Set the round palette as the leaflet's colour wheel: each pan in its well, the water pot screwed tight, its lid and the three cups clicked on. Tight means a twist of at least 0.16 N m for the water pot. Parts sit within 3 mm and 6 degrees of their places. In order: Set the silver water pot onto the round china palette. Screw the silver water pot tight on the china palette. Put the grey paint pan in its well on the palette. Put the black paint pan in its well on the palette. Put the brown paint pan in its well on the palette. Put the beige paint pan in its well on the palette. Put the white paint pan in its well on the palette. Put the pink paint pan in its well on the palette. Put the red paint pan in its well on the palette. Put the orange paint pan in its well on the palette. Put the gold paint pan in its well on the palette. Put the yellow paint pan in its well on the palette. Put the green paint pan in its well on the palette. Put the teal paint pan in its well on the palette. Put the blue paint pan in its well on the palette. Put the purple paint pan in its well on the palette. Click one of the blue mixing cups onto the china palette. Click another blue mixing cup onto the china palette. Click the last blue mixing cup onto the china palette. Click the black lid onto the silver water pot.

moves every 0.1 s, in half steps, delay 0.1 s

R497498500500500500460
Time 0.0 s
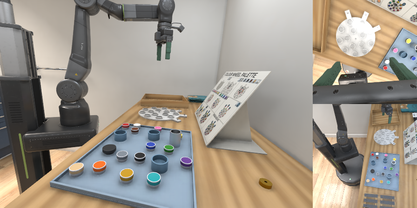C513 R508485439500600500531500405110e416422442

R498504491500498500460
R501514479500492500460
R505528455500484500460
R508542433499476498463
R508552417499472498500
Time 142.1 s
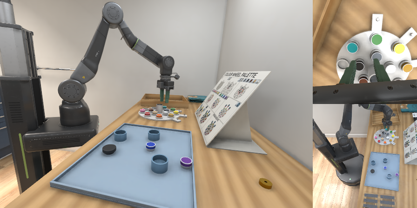C513 R514544461500600500557500418039e439431454

R483490391
R480496391500498500500
R478500392500498500500
R480502391497496500500
R480502391497496500500
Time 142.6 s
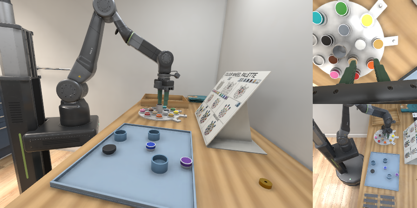C513 R510543429500600500560500420039e437429442

R480502391
R480502391500498500500
R480502391500496500500
R481502392497496500500
R481502392
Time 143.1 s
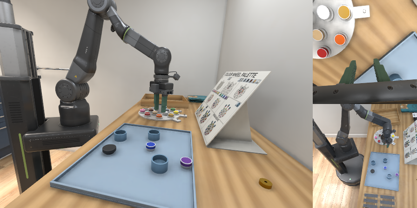C513 R505544400500600500562500422039e437429431

R481502392497498500500
R480502391500496500500
R480502391
R481504392498498501500
R480508394497496500500
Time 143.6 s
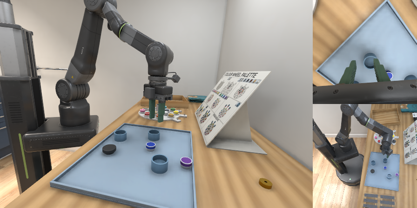C513 R501545373500600501564501423039e440433418

R481518402
R483530414
R490536439498498501500
R494534469
R497522492
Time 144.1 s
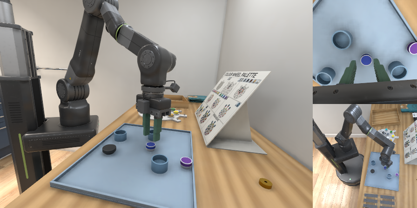C513 R498553354500600500566500425039e445439406

R498510501
hold
hold
R498498501
R498502501
R498512501
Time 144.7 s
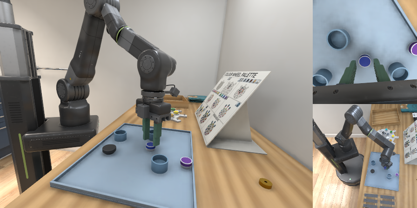C513 R498554354500600500566500425039e446439406

R498518501
R498518501
R498512501
hold
hold
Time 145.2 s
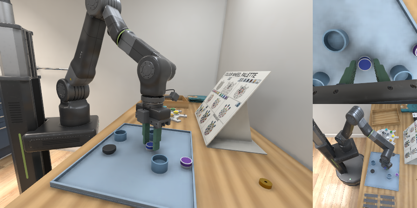C513 R498558354500600500566500425039e448441405

hold
R498498501500500500461
hold
hold
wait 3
R498490501
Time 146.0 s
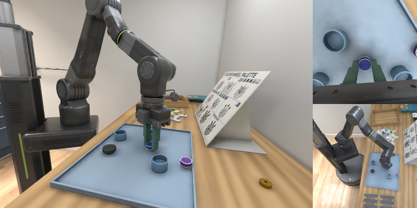C513 R498558354500600500566500425029e448441405

R498472501
R498462501
R498464501
R498476501
R498488501
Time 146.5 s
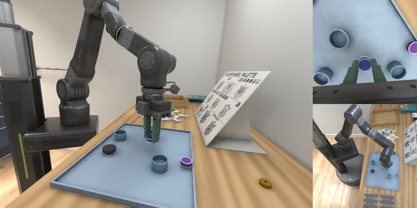C513 R498551354500600500566500425029e444438407

hold
hold
hold
R497486515
R497474535499498498500
R499474570499492498500
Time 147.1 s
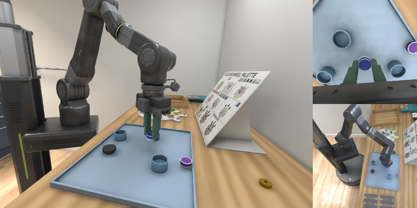C513 R498548357500600500566500425029e442436409

R501480598500490500500
R503486613501488502500
R502490616503488500500
R502492616502490499500
R502492616500490500500
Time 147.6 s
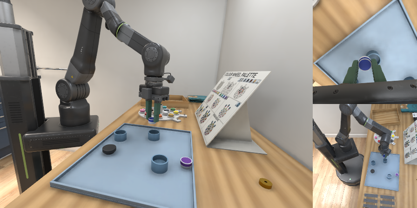C513 R499545385500600500573500432029e436430424

R502492616500488500500
R502492616502488499500
R501492614503488500500
R501490614503488500500
R502492616502488499500
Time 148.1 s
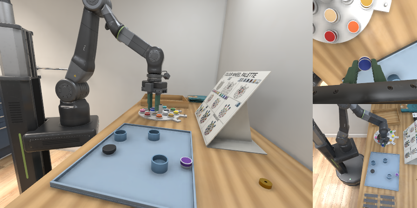C513 R499543416500600500580500441029e430426436

R502492616500488500500
R502492616501490502500
R504492614503490500500
R504492614502488499500
R504494614502488499500
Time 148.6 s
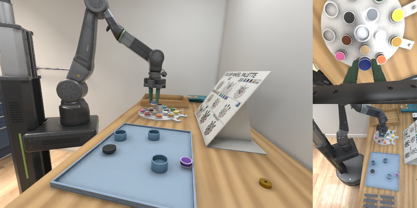C513 R499541449500600499587499450029e427425446

R503498613502488499500
R503504607501490502500
R503514597501490502500
R503524584502492499500
R502534557502494499500
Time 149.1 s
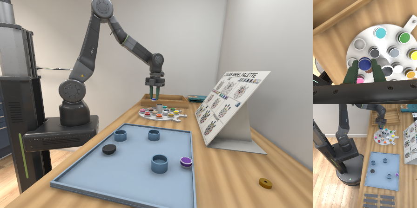C513 R500544473500600499591500458029e429428457

R501540530
R500540510
R500536503
R499528498
R499522498
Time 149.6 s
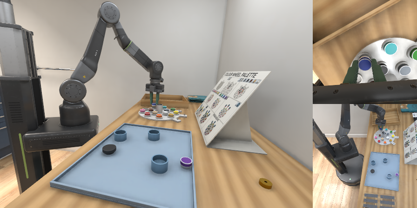C513 R500554477500600500591500459029e435431461

R499516498
R499514498
R499508498
hold
hold
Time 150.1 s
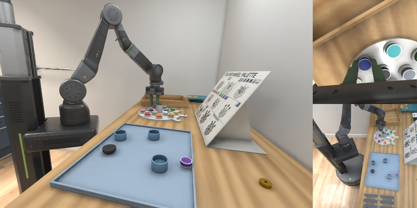C513 R500557477500600500591500459029e437432462

R498500501500500500515
R498500501500500500511
hold
R499500498
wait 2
R499488498
R499472496
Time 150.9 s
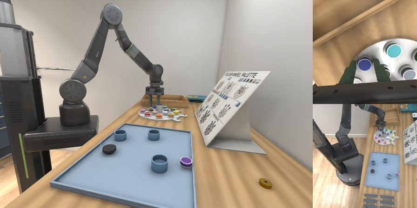C513 R500557477500600500591500459040e437432462

R501450482
R505432458
R509430431
R512448412
R512468399
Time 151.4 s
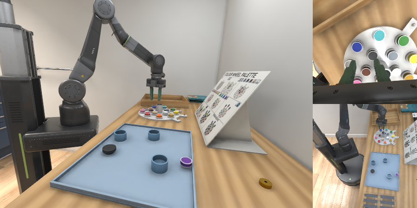C513 R502542464500600500591500459040e429427453

R512484393
R514494392
R514502392
R514506392499502498500
R514508392
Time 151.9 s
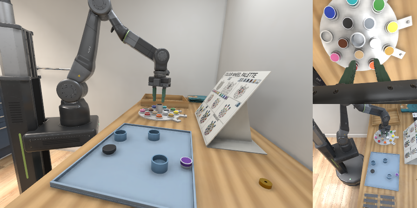C513 R507540435500600501591500458040e432427443

R514508392
R514510392
R514508392
R512510393
R514508395
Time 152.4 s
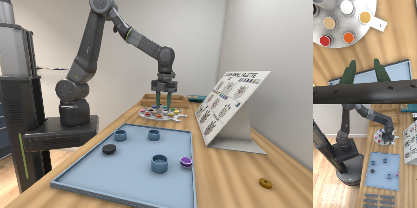C513 R511543407500600501591500458040e440431432

R514508395
R512508393498502501500
R512508393
R515508394
R514508395
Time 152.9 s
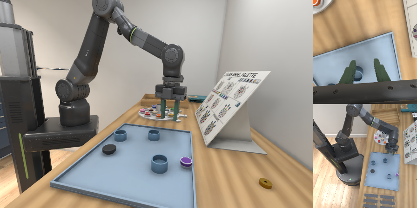C513 R516545378500600501590501457040e449437419

R514508395
R512508393
R512508393
R512508396499502498500
R511512402
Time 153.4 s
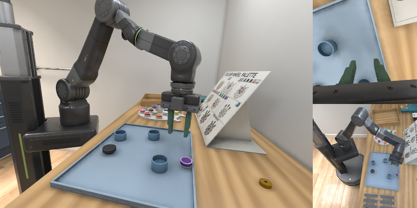C513 R520548349500600501590501457040e457448403

R510518410
R508522433
R504524463
R500518487
hold
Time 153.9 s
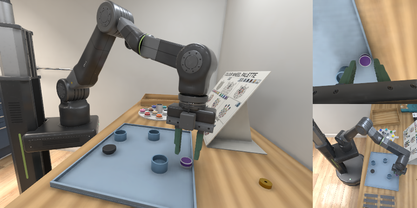C513 R522554334500600500590500456040e462457394

hold
hold
R498498501
R498502501
R498512501
R498518501
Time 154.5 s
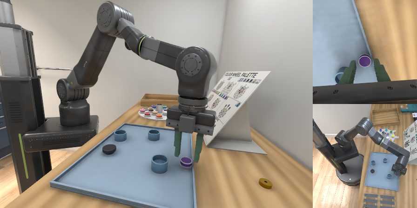C513 R522555334500600500590500456040e462458393

R498518501
R498510501
hold
hold
R498498501500500500460
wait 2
